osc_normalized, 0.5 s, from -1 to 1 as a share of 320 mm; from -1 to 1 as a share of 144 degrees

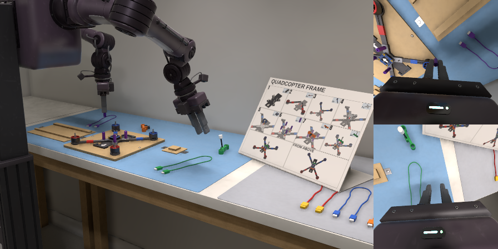R 339 -453 131, 29 -25 -92, -4 -97 25, 22. L 365 129 103, 0 1 -100, 56 83 1, 10. Base. Camera -601 -1292 494, 69 67 -26, 69 -72 -1

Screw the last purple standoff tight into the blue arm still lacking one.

[0.000, -0.002, -0.001, 0.000, 0.000, 0.000, 0.59, -0.116, -0.349, -0.023, -0.001, -0.004, 0.061, 0.99, 0.000, 0.000, 0.000]
